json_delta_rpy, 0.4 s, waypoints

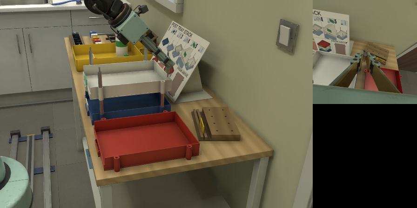R 372 -635 243, 4 -70 -72, -100 -7 1, 12. Base. Camera -781 -263 668, 86 -25 -44, -27 -96 2

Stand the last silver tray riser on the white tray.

{"arm": {"position": {"x": 14.3, "y": 13.7, "z": -3.2}, "rotation": {"roll": 0.7, "pitch": -0.5, "yaw": 2.1}, "grip": 0.00}, "base": {"forward": 0.0, "left": 0.1, "turn_left": 0.0}}
